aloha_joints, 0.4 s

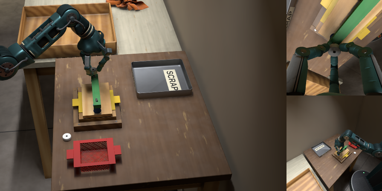R joints 32 21 97 -12 -80 -163, 469 -267 138, 0 0 -100, -63 78 0, 24, tips 0 -21 152, 19 11 152, -17 10 152. Torso joints 796. Base. Camera -622 -904 1061, 71 28 -64, 39 -92 2
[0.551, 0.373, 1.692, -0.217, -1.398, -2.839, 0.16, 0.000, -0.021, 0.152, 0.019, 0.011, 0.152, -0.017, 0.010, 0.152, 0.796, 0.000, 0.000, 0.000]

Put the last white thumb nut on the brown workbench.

[0.376, 0.263, 1.793, -0.309, -1.423, -2.706, 0.06, 0.000, -0.012, 0.149, 0.009, 0.005, 0.148, -0.010, 0.005, 0.149, 0.796, 0.000, 0.000, 0.000]
